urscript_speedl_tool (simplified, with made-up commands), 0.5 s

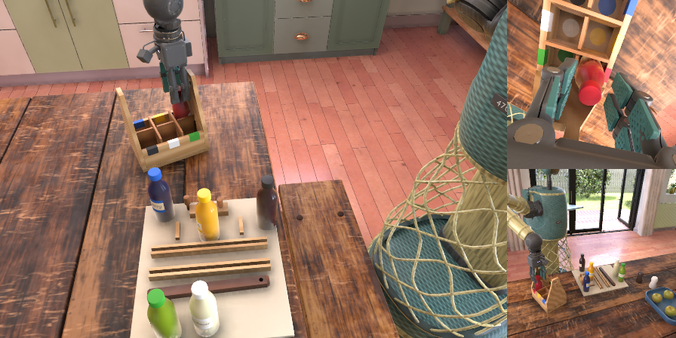R -202 585 863, -2 100 0, -46 -1 89, 47. Camera 741, 0 71 70, 100 0 0

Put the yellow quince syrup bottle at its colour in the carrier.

speedl(in_tool([0.015, -0.065, -0.104, 0.00, 0.00, 0.00]), a=5)
rq_move(156)
